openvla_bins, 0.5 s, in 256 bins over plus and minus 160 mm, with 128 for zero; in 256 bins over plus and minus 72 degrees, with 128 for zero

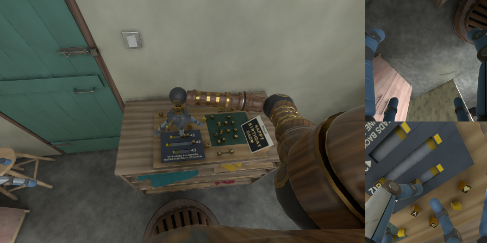R -20 48 906, 0 57 82, -25 -80 55, 27, tips 0 -23 179, 136 0 165, 1 23 179, -134 0 168. L -625 237 500, 0 57 82, 96 -23 16, 195, tips 0 110 179, 110 0 179, 0 -110 179, -110 0 179. Base. Head -16 55. Camera 846, 0 -57 -82

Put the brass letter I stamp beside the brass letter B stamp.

77 76 160 128 108 100 35 128 128 128 131 128 126 128 128 128 125 128 126 128 128 128 128 128 128 255 128 128 128 128 128 128 128 128 128 128 128 128 128 128 128 128 128
